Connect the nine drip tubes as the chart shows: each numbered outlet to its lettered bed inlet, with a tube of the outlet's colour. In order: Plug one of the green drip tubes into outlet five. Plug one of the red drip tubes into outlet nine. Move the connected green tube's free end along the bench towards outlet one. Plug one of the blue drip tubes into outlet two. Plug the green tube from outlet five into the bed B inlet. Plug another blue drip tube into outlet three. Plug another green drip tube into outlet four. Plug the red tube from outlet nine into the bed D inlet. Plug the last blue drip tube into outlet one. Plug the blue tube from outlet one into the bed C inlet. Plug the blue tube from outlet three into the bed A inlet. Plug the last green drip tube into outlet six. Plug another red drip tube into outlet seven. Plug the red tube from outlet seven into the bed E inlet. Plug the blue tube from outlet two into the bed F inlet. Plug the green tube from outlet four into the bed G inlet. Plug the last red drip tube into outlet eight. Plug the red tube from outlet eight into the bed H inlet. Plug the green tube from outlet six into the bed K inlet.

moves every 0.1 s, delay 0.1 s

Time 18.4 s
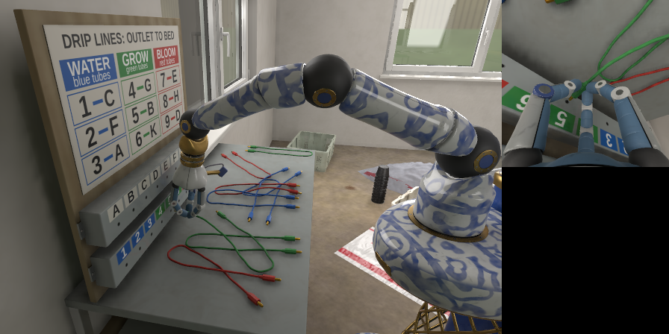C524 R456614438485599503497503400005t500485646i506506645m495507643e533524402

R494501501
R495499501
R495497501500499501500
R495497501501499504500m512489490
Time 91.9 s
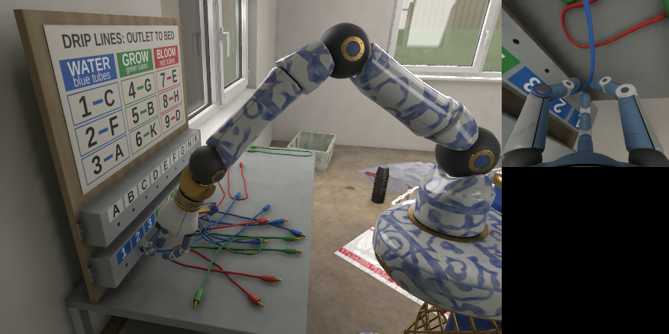C524 R448614397451587510516520403017t500484647i514508647m485508647e541510405

Rt500505500i495497499m504498500
R497500500t500502499i495497498m503498499
R495500500t500510495i485491491m513493493
R494499500t500501499i496498498m502499499
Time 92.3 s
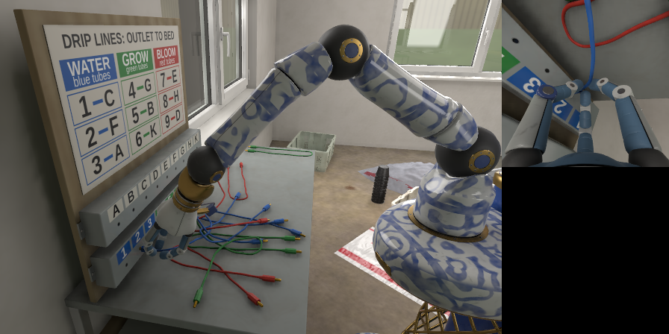C524 R447614398451587510516520403007t500488646i511506647m491506645e541511406

R493498499t500505498i492495496m505496497
R491499499t500504499i494496497
R490499499
R488499499m501496499
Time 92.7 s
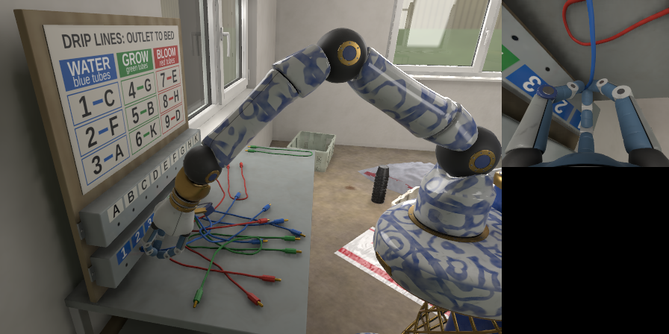C524 R446614397452587510515520403005t500490645i510507646m495507644e540512406

R487500499i493494496
Rt500504498i491494495m502494498
Rt500505498i490493495m503494498
Ri489492494m504493497
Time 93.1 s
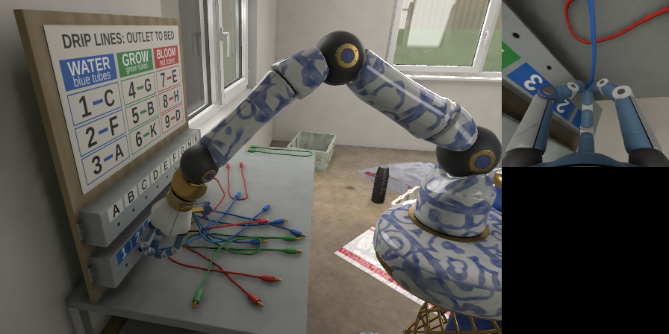C524 R445614398452587511515520403004t500490645i510507646m496507644e539513406

Rt500506497i488492493m505493496
Rt500507496i487491492m506492495
R496500498
R500500497t500508497i486491492m507492495
R500500497t500505498i491494495m503495497
Rt500497500i500499499m494500501
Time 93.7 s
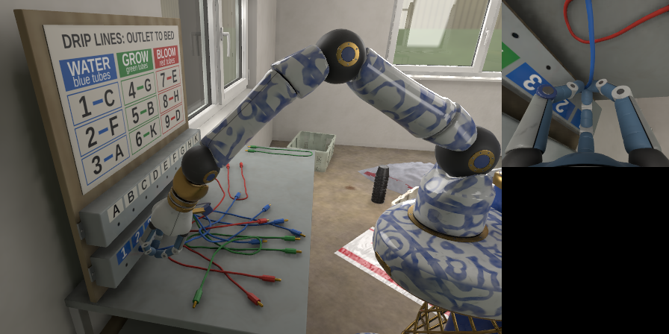C524 R445614397451587511515520403003t500489645i509506646m496505644e540512406

R499500498t500492501i507503500m489504503
Rt500492501i508504500m488505503
Rt500493502i508503501m490504503
Rt500494502i504502501m496502501
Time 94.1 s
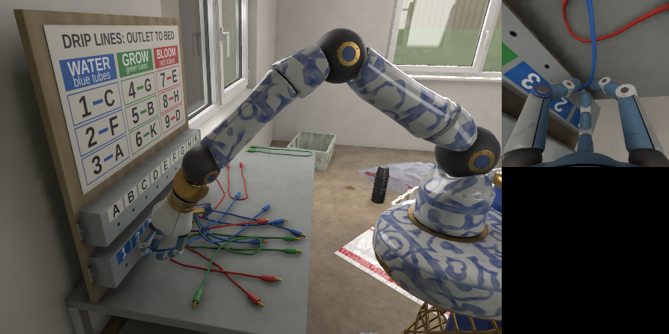C524 R445614397451587510516520403021t500481646i516509646m485509646e540512406

Ri501500500
Rt500499500i499500500
Rt500502499
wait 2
R504493499501498499500t500496500i504502500m496502500
R508487498502496498500
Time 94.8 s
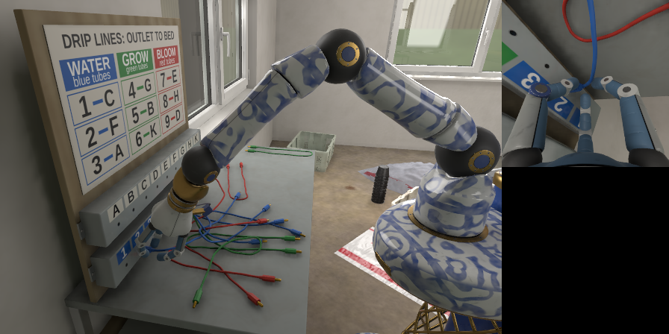C524 R446613396452587510517521404024t500479646i517510647m483510647e540511406

R512482498504491495500i504502500m496502500
R515481497506484492500
R519480496508477488500
R521480495509472485500
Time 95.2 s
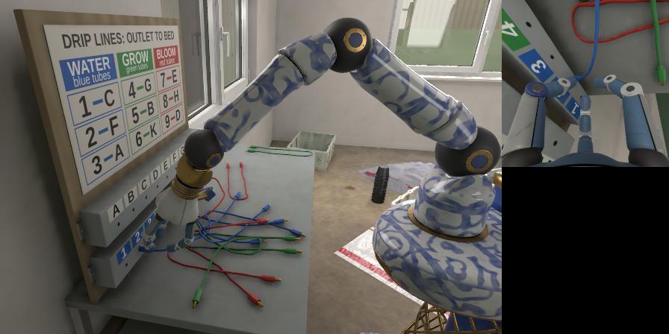C524 R453605395459591508540526412032t500476647i521512647m479512647e544507412

R521481494509469485500
R521486492508467485500
R519496488506467485500
R517507486504468485500
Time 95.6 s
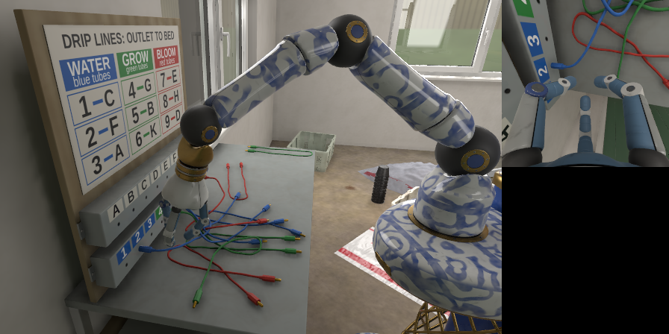C524 R462600391477597505580522444032t500476647i521512647m479512647e545507418

R515514483502468486500
R514517482501469487500
R513517482500473489500
R512516484500479492500
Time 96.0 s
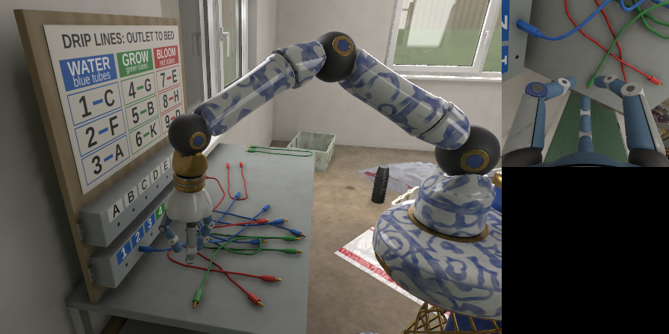C524 R468607384495600501599505485032t500476647i521512647m479512647e539515418

R511515486499487495500
R510514488499494497500
R507516491
R504515495
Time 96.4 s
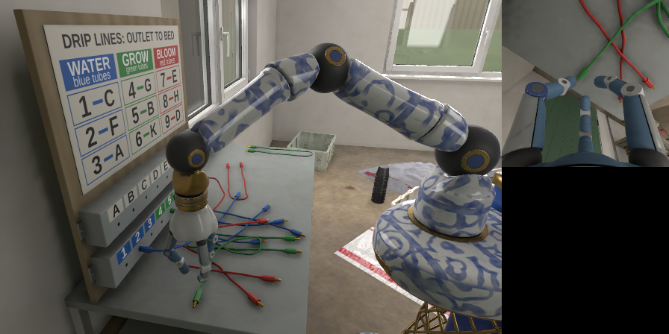C524 R473613379500600500600500498032t500476647i521512647m479512647e537519417

R501509498
R500503500500500500500
hold
hold
R500508501500501500500
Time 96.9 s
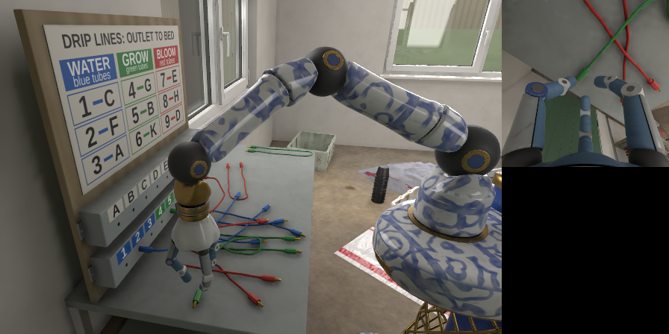C524 R473616378500600500600500498032t500476647i521512647m479512647e536520417

R500516502
R500521503500502500500
R500522503500503500500
R500520502
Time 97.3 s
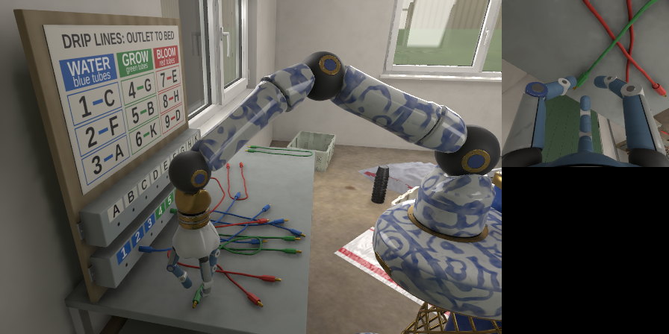C524 R473623379500600500600500495032t500476647i521512647m479512647e534524417

R500515501500501501500
R500508501
hold
Rt500505500i496498500m504498500
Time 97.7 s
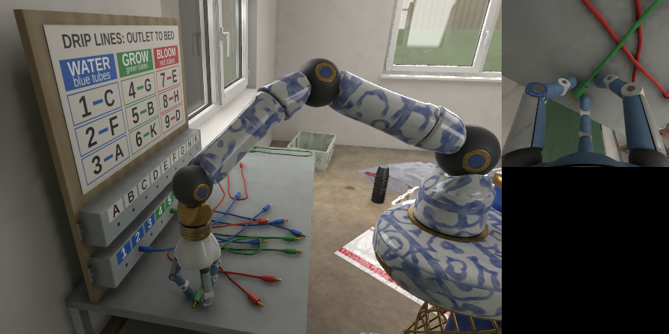C524 R473628379499600500600500494032t500476646i521512646m479512646e534526416

R500503500
hold
Rt500505500i496498500m504498500
Ri496498500m504498500
